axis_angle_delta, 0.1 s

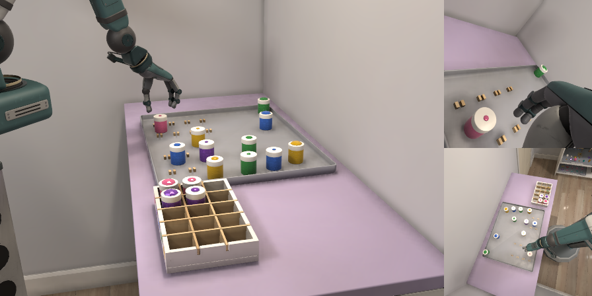R 478 -140 100, 0 0 -100, 94 -35 0, 61, tips 15 9 124, 21 85 125, 4 85 125. Base. Camera -596 -1022 504, 79 49 -37, 52 -85 -2

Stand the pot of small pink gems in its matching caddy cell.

position: 2.7 2.9 -0.7; rotation: 0.11 -0.06 0.99 4.0; thumb: 0.0 0.0 0.0; index: 0.0 0.1 0.0; middle: 0.0 0.0 0.0
base: 0.0 0.0 0.0
